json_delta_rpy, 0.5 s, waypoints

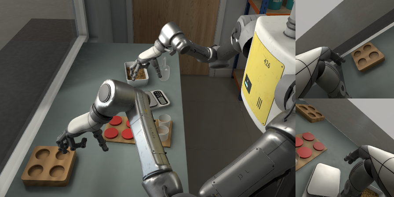R 454 -381 149, 0 0 -100, 100 0 0, 104, tips 9 -10 133, 26 112 135, 7 113 135, -12 43 75. L 666 104 216, 0 0 -100, -100 0 0, 104, tips 9 10 133, 26 -112 135, 6 -113 135, -11 -43 71. Base. Camera 505 711 863, -4 -79 -61, -100 5 0

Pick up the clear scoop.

{"right": {"position": {"x": 0.6, "y": 1.9, "z": 0.4}, "thumb": {"thumb_x": 0.0, "thumb_y": 0.2, "thumb_z": 0.1}, "index": {"index_x": 0.1, "index_y": 0.1, "index_z": 0.0}, "ring": {"ring_x": 0.9, "ring_y": 0.9, "ring_z": -4.4}}, "left": {"position": {"x": 0.6, "y": 2.0, "z": -0.6}, "rotation": {"roll": -0.1, "pitch": 0.0, "yaw": 0.0}, "thumb": {"thumb_x": 0.0, "thumb_y": -0.1, "thumb_z": 0.1}, "index": {"index_x": 0.1, "index_y": -0.1, "index_z": 0.0}, "ring": {"ring_x": -0.1, "ring_y": -0.6, "ring_z": 0.1}}, "base": {"forward": -4.6, "left": -6.8, "turn_left": -1.9}}
